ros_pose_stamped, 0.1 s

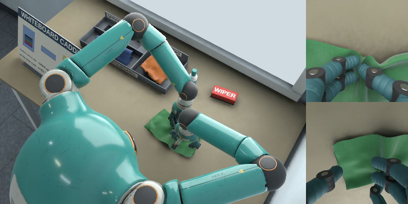R 386 -69 90, 13 8 -99, -27 96 4, 38, tips 0 -28 146, 12 27 147, -12 27 147. L 438 22 19, -10 -2 -99, 26 -97 0, 0, tips 0 8 145, 12 -4 146, -12 -5 146. Base. Camera -79 -410 1264, 34 40 -85, 79 -62 3
right_pose: {position: {x: 0.3863, y: -0.0692, z: 0.0896}, orientation: {x: -0.136, y: 0.988, z: 0.031, w: 0.068}}
right_gripper: {position: 0.0376}
right_thumb: {thumb_x: 0.0000, thumb_y: -0.0280, thumb_z: 0.1460}
right_index: {index_x: 0.0115, index_y: 0.0269, index_z: 0.1469}
right_middle: {middle_x: -0.0115, middle_y: 0.0266, middle_z: 0.1466}
left_pose: {position: {x: 0.4385, y: 0.0222, z: 0.0187}, orientation: {x: 0.990, y: 0.129, z: -0.054, w: 0.006}}
left_gripper: {position: 0.0000}
left_thumb: {thumb_x: 0.0000, thumb_y: 0.0083, thumb_z: 0.1453}
left_index: {index_x: 0.0115, index_y: -0.0044, index_z: 0.1463}
left_middle: {middle_x: -0.0115, middle_y: -0.0049, middle_z: 0.1462}
base: {forward: 0.0000, left: 0.0000, turn_left: 0.000}

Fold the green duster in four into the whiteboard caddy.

right_pose: {position: {x: 0.3782, y: -0.0464, z: 0.0847}, orientation: {x: -0.135, y: 0.986, z: 0.042, w: 0.091}}
right_gripper: {position: 0.0377}
right_thumb: {thumb_x: 0.0000, thumb_y: -0.0281, thumb_z: 0.1460}
right_index: {index_x: 0.0115, index_y: 0.0270, index_z: 0.1468}
right_middle: {middle_x: -0.0115, middle_y: 0.0267, middle_z: 0.1465}
left_pose: {position: {x: 0.4381, y: 0.0220, z: 0.0188}, orientation: {x: 0.989, y: 0.128, z: -0.072, w: 0.010}}
left_thumb: {thumb_x: 0.0000, thumb_y: -0.0175, thumb_z: 0.1300}
left_index: {index_x: 0.0115, index_y: 0.0153, index_z: 0.1357}
left_middle: {middle_x: -0.0115, middle_y: 0.0146, middle_z: 0.1358}
